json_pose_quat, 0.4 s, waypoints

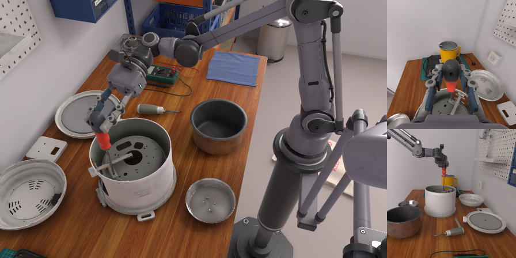R 501 226 349, 22 92 -31, 97 -23 0, 34. Camera 162 634 868, 18 -64 -75, -96 -27 0
{"arm": {"position": [0.501, 0.226, 0.349], "rotation": [0.362, -0.635, -0.502, -0.462], "gripper": 0.034}}

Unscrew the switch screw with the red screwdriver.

{"arm": {"position": [0.501, 0.228, 0.342], "rotation": [0.287, -0.696, -0.549, -0.363], "gripper": 0.000}}
